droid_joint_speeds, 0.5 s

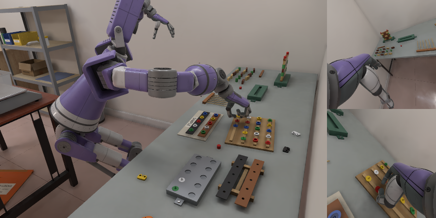R joints 139 58 -113 100 60 -59 68, 619 -294 30, 0 0 -100, 97 -25 0, 6, tips 17 32 107, 18 62 108, 6 44 74, -10 40 66. L joints 52 100 31 118 103 -94 33, 391 349 309, 0 0 -100, -100 0 0, 96, tips 15 12 123, 21 -106 124, 4 -106 125, -13 -107 122. Torso joints 265. Camera 202 -1178 541, 9 90 -43, 99 -13 -6

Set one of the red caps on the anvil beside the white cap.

[-0.04, -0.01, 0.00, -0.01, -0.04, 0.03, 0.03, 0.95, 0.000, 0.000, 0.000, 0.000, 0.000, 0.000, 0.000, 0.000, 0.000, 0.000, 0.000, 0.000, 0.00, 0.00, 0.00, 0.00, 0.00, 0.00, 0.00, 0.00, 0.000, 0.000, 0.000, 0.000, 0.000, 0.000, 0.000, 0.000, 0.000, 0.000, 0.000, 0.000, 0.000]
